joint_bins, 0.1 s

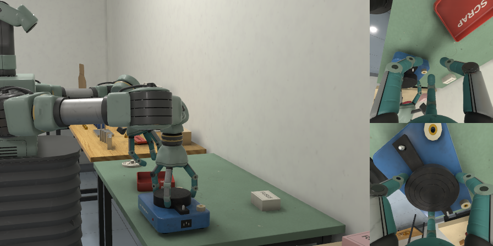R joints 97 38 -103 110 -117 96 -82, 465 -172 71, 0 0 -100, 55 -83 0, 105, tips 0 -59 146, 53 31 146, -53 31 147. L joints 86 24 -79 122 -146 115 123, 454 25 135, 31 -15 -94, 42 91 0, 42, tips 0 29 146, 25 -14 147, -25 -15 147. Torso joints 302. Base. Camera 114 -1424 489, 29 94 -16, 96 -30 0

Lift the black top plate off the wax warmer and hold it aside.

128 128 128 128 128 128 128 154 128 143 126 111 118 124 145 118 124 128 128 128 128 128 128 128 75 128 128 128 128 128 128 128 128 128 128 128 128 128
